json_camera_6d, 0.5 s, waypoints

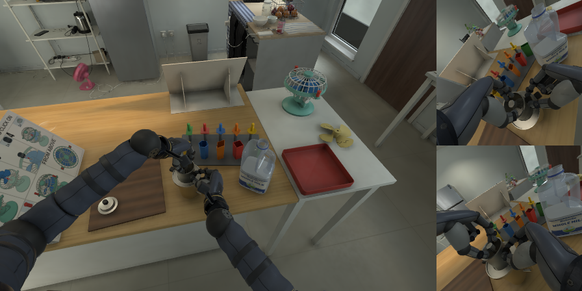R -76 100 728, -72 -13 69, 61 -59 53, 2, tips 15 34 124, 16 57 125, 7 45 63, -10 43 56, -22 42 51. L -116 64 726, -1 67 74, -48 65 -59, 29, tips 16 -26 124, 23 -70 126, 6 -69 125, -10 -40 66, -22 -39 59. Base. Head 10 48. Camera 1622, 0 -67 -74
{"right": {"position": [-0.076, 0.100, 0.728], "rotation": [-0.333, -0.800, -0.499, 0.613, -0.586, 0.530], "gripper": 0.002, "thumb": [0.015, 0.034, 0.124], "index": [0.016, 0.057, 0.125], "middle": [0.007, 0.045, 0.063], "ring": [-0.010, 0.043, 0.056], "little": [-0.022, 0.042, 0.051]}, "left": {"position": [-0.116, 0.064, 0.726], "rotation": [0.875, 0.363, -0.321, -0.484, 0.648, -0.587], "gripper": 0.029, "thumb": [0.016, -0.026, 0.124], "index": [0.023, -0.070, 0.126], "middle": [0.006, -0.069, 0.125], "ring": [-0.010, -0.040, 0.066], "little": [-0.022, -0.039, 0.059]}, "base": [0.000, 0.000, 0.000], "head": [0.173, 0.837]}

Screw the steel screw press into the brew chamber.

{"right": {"position": [-0.076, 0.099, 0.728], "rotation": [-0.333, -0.801, -0.498, 0.614, -0.585, 0.530], "gripper": 0.006, "thumb": [0.015, 0.031, 0.124], "index": [0.016, 0.060, 0.126], "middle": [0.007, 0.045, 0.063], "ring": [-0.011, 0.043, 0.056], "little": [-0.022, 0.041, 0.051]}, "left": {"position": [-0.118, 0.043, 0.705], "rotation": [0.879, 0.357, -0.316, -0.477, 0.651, -0.590], "gripper": 0.038, "thumb": [0.015, -0.020, 0.125], "index": [0.024, -0.072, 0.126], "middle": [0.006, -0.073, 0.126], "ring": [-0.010, -0.040, 0.066], "little": [-0.021, -0.039, 0.060]}, "base": [0.000, 0.000, 0.000], "head": [0.172, 0.838]}
